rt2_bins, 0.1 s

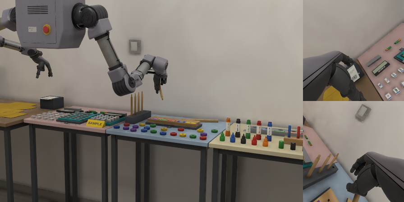R 555 -290 198, 25 13 -96, 85 45 28, 30, tips 15 24 124, 22 69 125, 5 69 125, -11 40 66, -27 37 60. L 439 463 244, 0 0 -100, -100 0 0, 96, tips 15 12 123, 26 -105 124, 5 -106 125, -11 -40 67, -27 -38 60. Base. Camera -1507 -1339 526, 87 46 -17, 47 -88 1

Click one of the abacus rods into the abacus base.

0 125 131 130 130 127 130 176 128 128 128 128 128 129 128 128 128 128 128 128 128 128 128 129 122 126 122 131 130 3 128 125 128 127 130 128 128 131 128 128 128 128 128 128 128 128 128 128
